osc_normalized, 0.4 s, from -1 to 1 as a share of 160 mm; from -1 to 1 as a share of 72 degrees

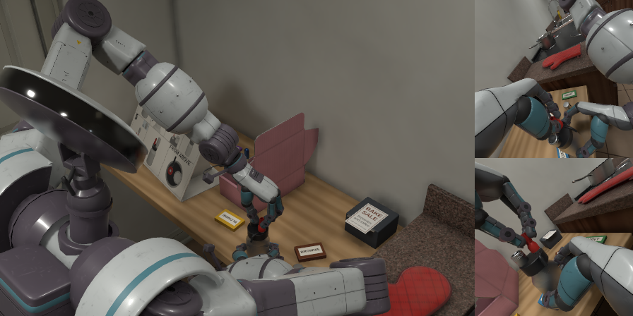R 584 105 68, 73 57 -38, 61 -79 -1, 59, tips 22 17 153, 29 97 155, 6 96 154. L 585 94 194, 1 1 -100, -46 89 1, 5, tips 23 -46 153, 34 -70 154, 8 -72 154. Base. Camera -280 -701 1299, 56 57 -60, 69 -72 -3

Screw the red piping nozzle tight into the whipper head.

[0.000, 0.000, 0.000, 0.000, 0.000, 0.000, 0.25, 0.000, 0.000, 0.000, 0.000, 0.000, 0.000, 0.000, 0.000, 0.000, 0.000, -0.006, -0.006, 0.002, 0.001, -0.129, 1.00, 0.000, 0.000, 0.000, 0.000, 0.000, 0.000, 0.000, 0.000, 0.000, 0.000, 0.000, 0.000]
